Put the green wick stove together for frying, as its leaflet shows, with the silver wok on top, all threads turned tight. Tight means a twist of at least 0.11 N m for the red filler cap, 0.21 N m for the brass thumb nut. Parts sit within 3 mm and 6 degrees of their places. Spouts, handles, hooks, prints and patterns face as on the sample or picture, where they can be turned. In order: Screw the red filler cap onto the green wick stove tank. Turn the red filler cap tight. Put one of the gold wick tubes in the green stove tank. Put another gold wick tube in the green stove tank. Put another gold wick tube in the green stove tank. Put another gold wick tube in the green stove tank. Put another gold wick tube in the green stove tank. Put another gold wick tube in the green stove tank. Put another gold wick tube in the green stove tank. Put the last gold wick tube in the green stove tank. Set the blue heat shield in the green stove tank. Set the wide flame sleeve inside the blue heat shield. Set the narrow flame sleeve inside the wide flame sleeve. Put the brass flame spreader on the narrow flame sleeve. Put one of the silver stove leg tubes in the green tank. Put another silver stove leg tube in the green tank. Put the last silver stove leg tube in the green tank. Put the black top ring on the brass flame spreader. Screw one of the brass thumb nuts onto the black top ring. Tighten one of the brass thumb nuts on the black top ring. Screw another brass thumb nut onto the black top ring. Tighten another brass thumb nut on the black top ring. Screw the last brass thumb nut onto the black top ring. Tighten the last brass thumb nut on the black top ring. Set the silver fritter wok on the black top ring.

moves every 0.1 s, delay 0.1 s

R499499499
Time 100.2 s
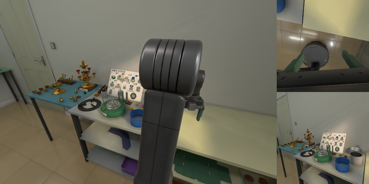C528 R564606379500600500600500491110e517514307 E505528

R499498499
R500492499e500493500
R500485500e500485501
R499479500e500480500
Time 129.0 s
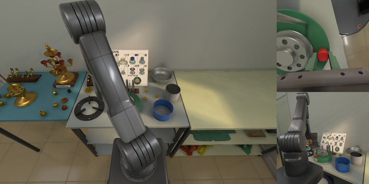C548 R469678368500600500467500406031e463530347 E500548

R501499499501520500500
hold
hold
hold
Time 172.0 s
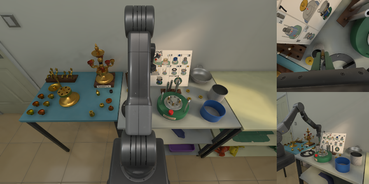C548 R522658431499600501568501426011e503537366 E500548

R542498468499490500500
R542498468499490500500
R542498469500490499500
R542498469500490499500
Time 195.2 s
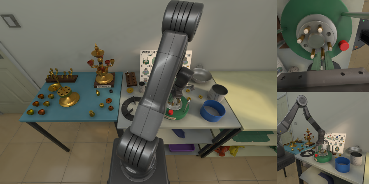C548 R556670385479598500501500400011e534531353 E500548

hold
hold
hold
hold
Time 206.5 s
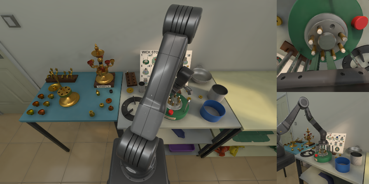C548 R561672398485598514430500428018e535534356 E500548

R497473500500499499507
R485471506500496499500
R471477514500492500500
R460487520500489500500
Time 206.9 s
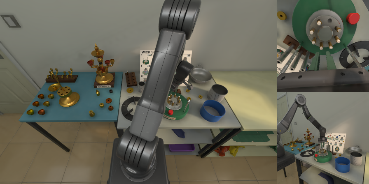C548 R557662400485598514433500425018e531529352 E500548

R453495523500488500500
R450499525500487500500
R451500525501486501500
R451500524501486501500
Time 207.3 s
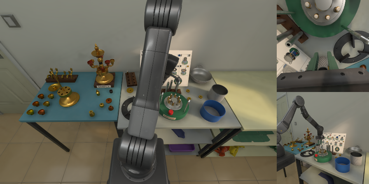C548 R537660411483598510449500414025e520528355 E500548

R451500524500487500500
R452501525500487500500
R454502528500486501500
R458503532500486501500
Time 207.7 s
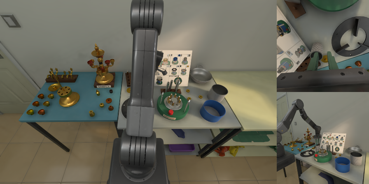C548 R516660422481598506468500405025e508531360 E500548

R461504536501486500500
R465504540501487500500
R469504542500487501500
R472505544500486501500
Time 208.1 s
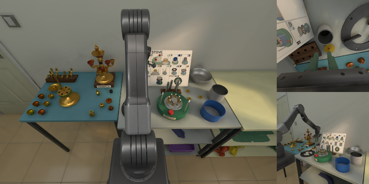C548 R499662439480598502488500401025e499540369 E500548

R473506545501487500500
R474506546501487500500
R474506546501487500500
R474507546501487500500
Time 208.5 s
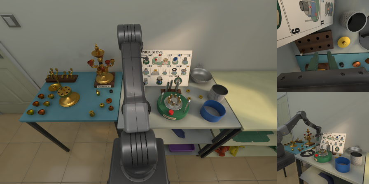C548 R488665459480598498509500400025e493556380 E500548

R475507544500487501500
R479510538500489501500
R484512530501492500500
R491512516502496500500
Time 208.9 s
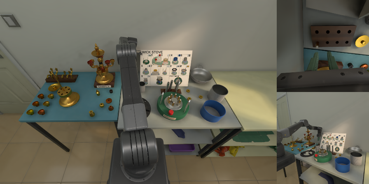C548 R478670477480598493526499404025e487582390 E500548

R497510505
R500505500
hold
hold
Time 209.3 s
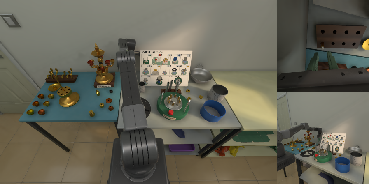C548 R476674480480598494528500404025e485593393 E500548

hold
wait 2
R501498499500499500500
R502498499
hold
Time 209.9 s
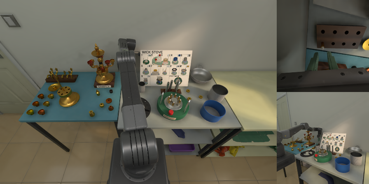C548 R476674480480598494529500404025e485593393 E500548

hold
hold
R500508499
R500517499
R500523499
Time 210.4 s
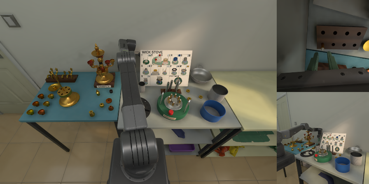C548 R476676480480598494529500404025e486594393 E500548

R500522499
R500518498
R500511499
hold
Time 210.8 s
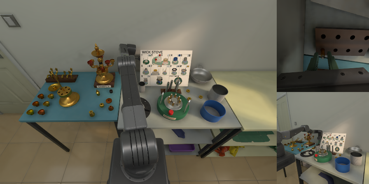C548 R476685480480598494529500404025e485601394 E500548

hold
R501498499500501500494
hold
R500499498500500500494
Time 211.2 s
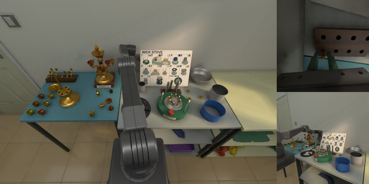C548 R476686480480598494528500404025e485602394 E500548

R500499498500500500494
hold
hold
hold
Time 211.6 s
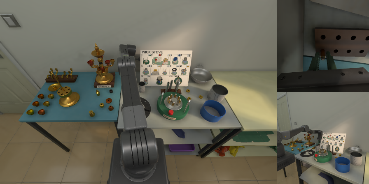C548 R476686480480598494528500404019e485602394 E500548

R500499499500499500495
R500499499500499500496
hold
R501498498500500500496
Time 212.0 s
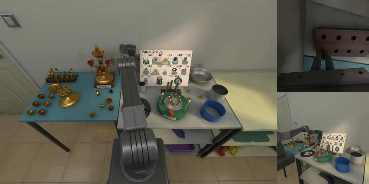C548 R476686480480598494529500404011e485603394 E500548

R501489498
R502477497
R508467490500498500500
R515463482500494500500
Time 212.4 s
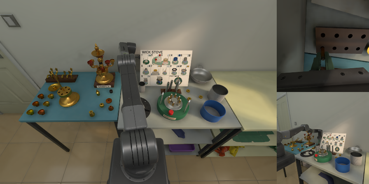C548 R477680479481598494530500404011e486598393 E500548

R522462475500491501500
R527465469500489500500
R531468467500488500500
R531470466500488500500
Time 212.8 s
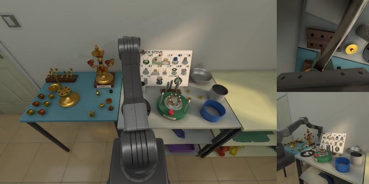C548 R487664468481598492543501410011e490573388 E500548

R532474464499487500500
R533478462499486500500
R535484461499486499500
R536489461500486499500
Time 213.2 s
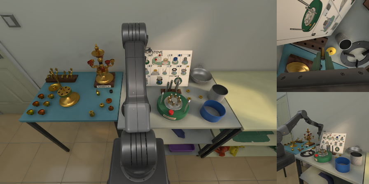C548 R501654452483598488560501420011e497554379 E500548

R537495460500486500500
R537499460499486500500
R536501460499485500500
R536501460500485500500
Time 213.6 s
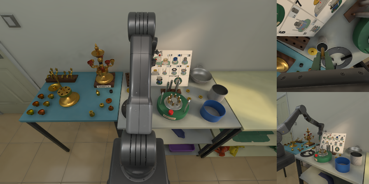C548 R517652435486598484576500435011e505543371 E500548

R537501459500486499500
R537501459500486499500
R536501460500485500500
R536501460499485500500
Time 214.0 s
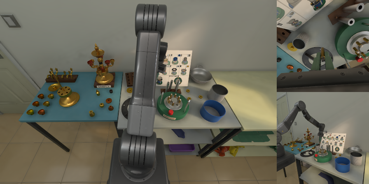C548 R533653418490598482588501453011e512535364 E500548

R536501460499485499500
R536501460500486499500
R537501460500486500500
R537501460500485500500
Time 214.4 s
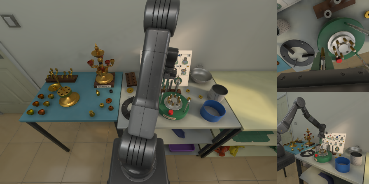C548 R549654400494598480596500474011e519530357 E500548

R536503460500485499500
R534503462500486499500
R529506468500489499500
R522510475500491499500
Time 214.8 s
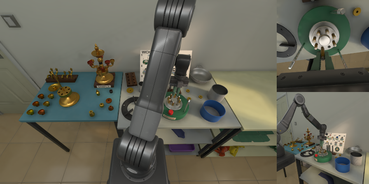C548 R565655384498598480600501495011e527527351 E500548

R512512485
R504511494499498500500
R500506499
hold
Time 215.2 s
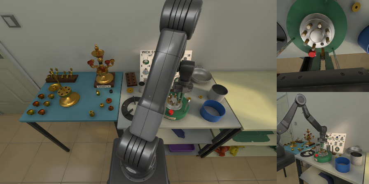C548 R570661379500598479600500502011e532529351 E500548

hold
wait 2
R498499499
R497499499
hold
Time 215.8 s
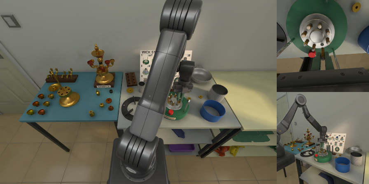C548 R569661379500598479600500502011e532529351 E500548

hold
hold
R500508499
R500515499
R499515499
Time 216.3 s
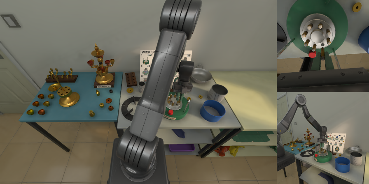C548 R569662379500598479600500502011e532530352 E500548

R499510499501500500500
R499508499
R499507499
R499510500
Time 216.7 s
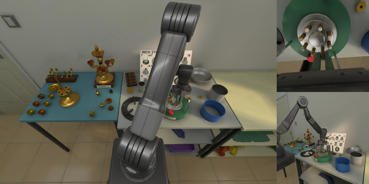C548 R569668379500598479600500502011e534533355 E500548

R499512499500500500510
R499508499500500500507
hold
hold
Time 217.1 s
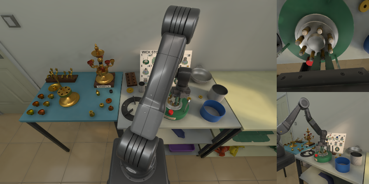C548 R569672379500598479600500502015e535535357 E500548

R499497499
R499485499
R502473499500500499512
R514471498502502499500
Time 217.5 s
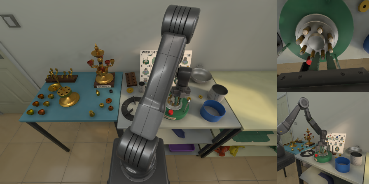C548 R569670379500598479600500502018e534534356 E500548

R527477498504505500500
R540487498505507500500
R547495499506507500500
R550500498506507500500
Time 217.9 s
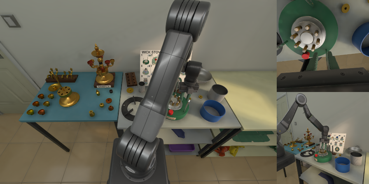C548 R580660379499599484600500495030e538530349 E500548

R550501498506508499500
R549502498507508498500
R547503498507507498500
R539507498505506499500
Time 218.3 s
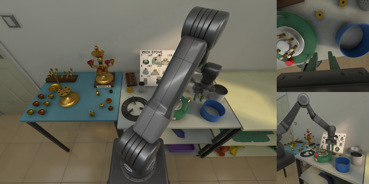C548 R602661378499600494599500484030e551534346 E500548

R530510499504505499500
R516511499
R504510499
R499505499
